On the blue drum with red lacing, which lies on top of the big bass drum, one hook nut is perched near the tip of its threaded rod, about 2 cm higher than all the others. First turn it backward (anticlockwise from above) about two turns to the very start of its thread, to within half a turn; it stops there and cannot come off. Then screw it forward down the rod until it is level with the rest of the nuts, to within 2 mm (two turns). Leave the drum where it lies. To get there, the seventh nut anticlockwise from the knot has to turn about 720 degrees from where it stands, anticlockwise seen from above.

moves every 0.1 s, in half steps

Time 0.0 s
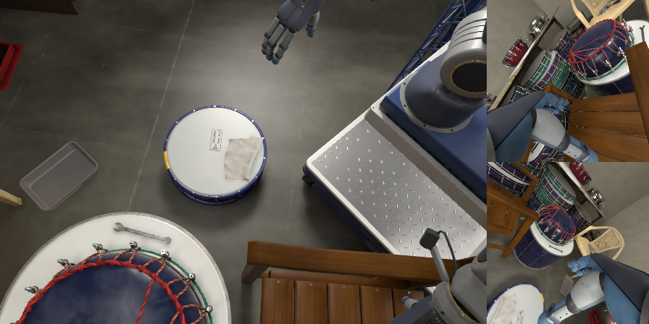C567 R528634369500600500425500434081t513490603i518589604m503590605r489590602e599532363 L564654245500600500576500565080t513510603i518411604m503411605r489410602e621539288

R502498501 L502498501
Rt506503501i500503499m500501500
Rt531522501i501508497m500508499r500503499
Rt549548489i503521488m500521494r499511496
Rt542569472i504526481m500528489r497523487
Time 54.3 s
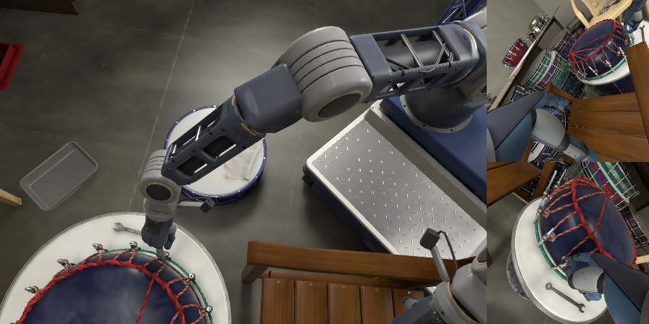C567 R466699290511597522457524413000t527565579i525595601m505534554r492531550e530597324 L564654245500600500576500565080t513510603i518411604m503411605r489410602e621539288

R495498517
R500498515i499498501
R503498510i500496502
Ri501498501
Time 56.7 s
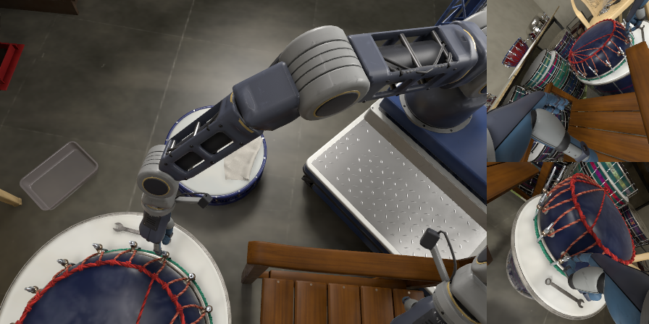C567 R465699293511597522456524413000t527565579i523594601m505534554r492531550e530597325 L564654245500600500576500565080t513510603i518411604m503411605r489410602e621539288

R513498510
R516498504i501497501
R516498498
R516498493i502500501
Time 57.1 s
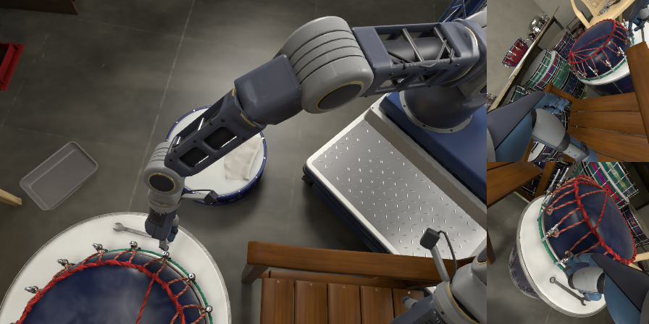C567 R468699294511597522456524413000t527565579i523590602m505534554r492531550e530595326 L564654245500600500576500565080t513510603i518411604m503411605r489410602e621539288

R510498491i501502500
R505498487
R500498485
R494496487
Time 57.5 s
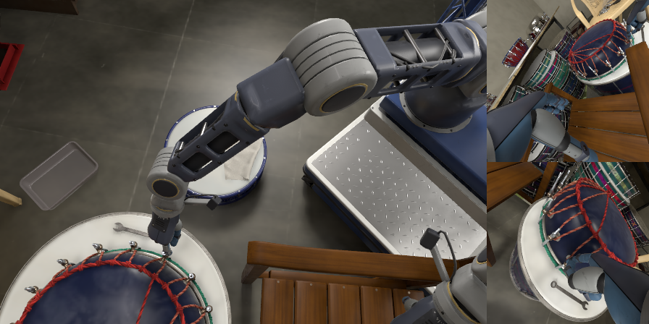C567 R469699292511597522456524413000t527565579i524590603m505534554r492531550e531594324 L564654245500600500576500565080t513510603i518411604m503411605r489410602e621539288

R490498492
R487498495
R485498500i499503498
R485496509i498502499
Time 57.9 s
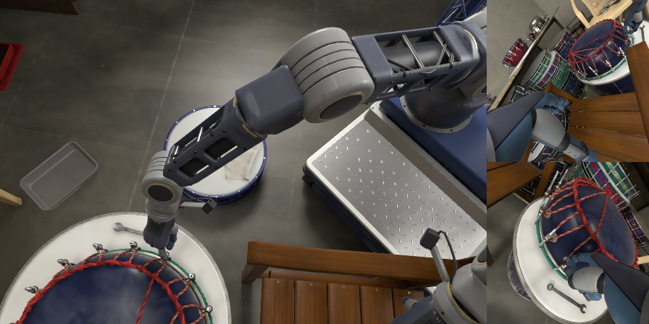C567 R467699290511597522457524413000t527565579i526593601m505534554r492531550e531597323 L564654245500600500576500565080t513510603i518411604m503411605r489410602e621539288

R488498514
R494498515i497500500
R502500516i498498501
R509498515
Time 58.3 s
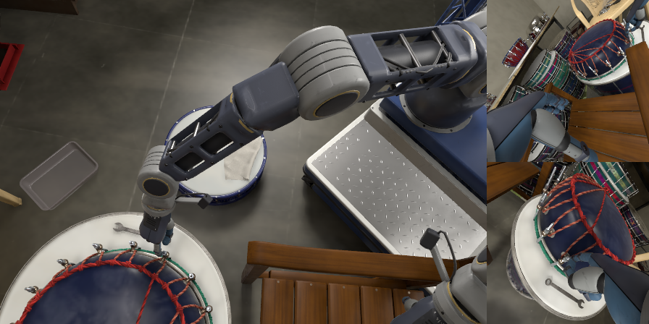C567 R465699293511597522456524413000t527565579i523596600m505534554r492531550e530597325 L564654245500600500576500565080t513510603i518411604m503411605r489410602e621539288

R513498512
R516498504i501496501
R518498499i501496501
R516498493i502497501
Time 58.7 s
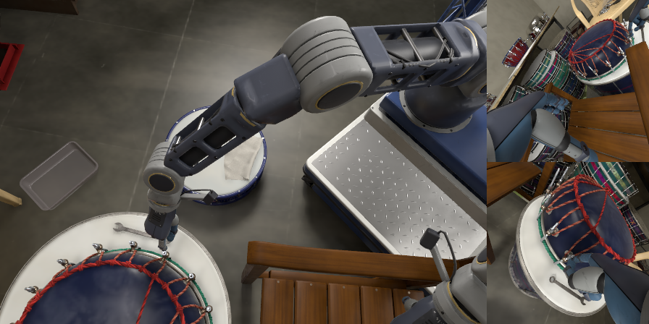C567 R468699294511597522456524414000t527565579i522591602m505534554r492531550e530595326 L564654245500600500576500565080t513510603i518411604m503411605r489410602e621539288

R511498489i502498501
R506498485i502499501
R502496486i502502500
R494496487i501503499
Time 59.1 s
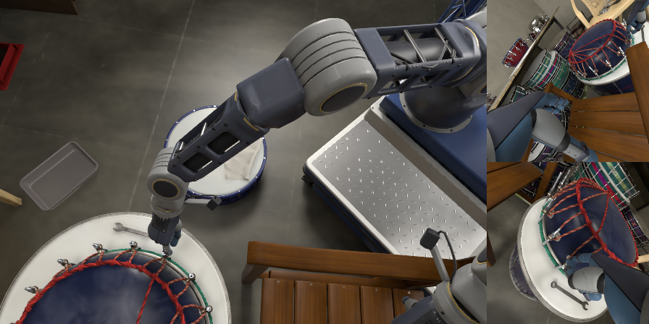C567 R469699291511597522456524413000t527565579i525590603m505534554r492531550e531594324 L564654245500600500576500565080t513510603i518411604m503411605r489410602e621539288

R490498492i500503499
R486500497i499502499
R484498502i499502499
R486498507i498501500
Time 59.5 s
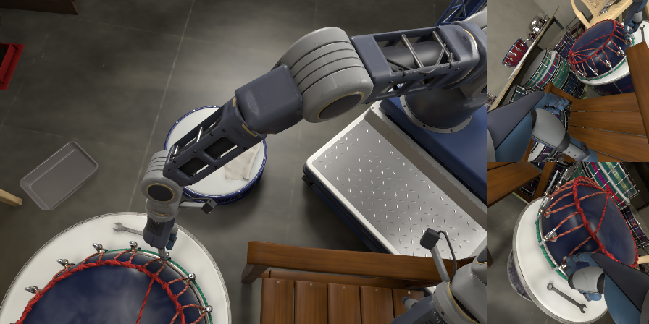C567 R467699290511597522457524413000t527565579i526594601m505534554r492531550e531597323 L564654245500600500576500565080t513510603i518411604m503411605r489410602e621539288

R490498513i497499500
R496498516
R500498515i498496501
R503498510i500498501
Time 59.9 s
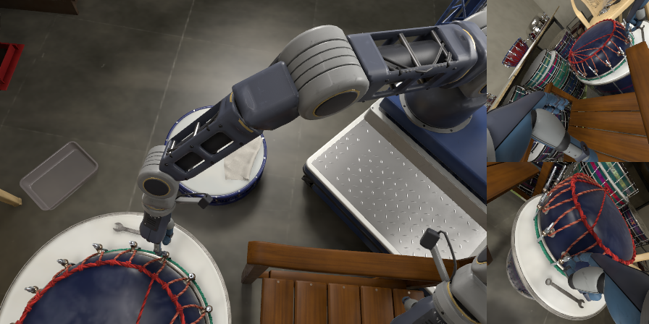C567 R465699293511597522456524413000t527565579i523595601m505534554r492531550e530597325 L564654245500600500576500565080t513510603i518411604m503411605r489410602e621539288

Ri501498501
Ri501497501
Ri501497502
Ri501497502
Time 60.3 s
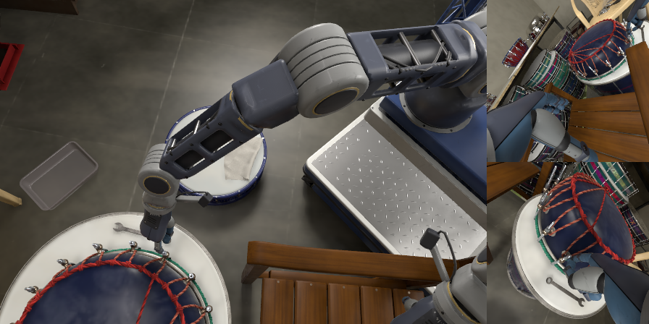C567 R465699293511597522456524413000t527565579i523592602m505534554r492531550e530597325 L564654245500600500576500565080t513510603i518411604m503411605r489410602e621539288

Ri502498501
Ri502499500
R506498502
R510498506
